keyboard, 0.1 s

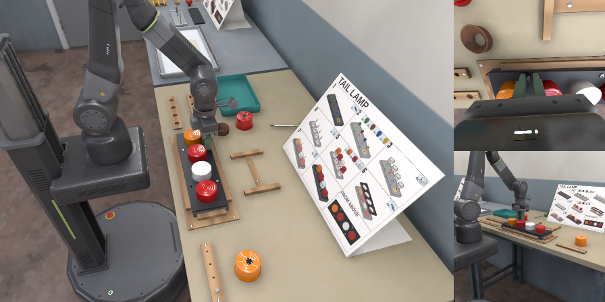R -65 712 786, 0 100 0, 30 0 -95, 15. Base. Camera 760, 0 69 73, 100 0 0

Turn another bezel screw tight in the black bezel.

> q11
